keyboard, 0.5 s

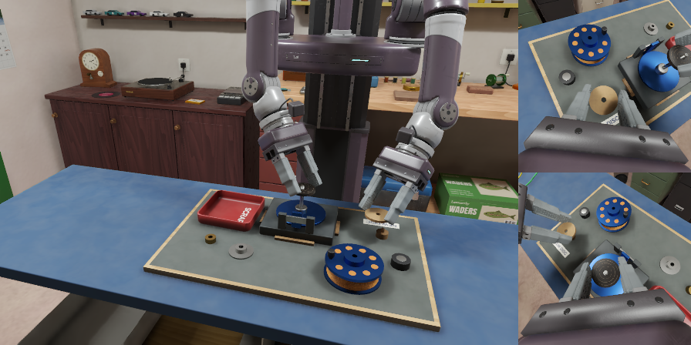R 94 336 665, 40 77 -49, -78 0 -62, 49. L 235 370 624, -51 77 -39, -61 0 79, 49. Base. Camera 441, 0 42 91, 100 -1 0

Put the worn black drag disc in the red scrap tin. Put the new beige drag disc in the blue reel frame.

R> a53 r20 w14 e6 x8 L> a77 r49 w22 e10 x8
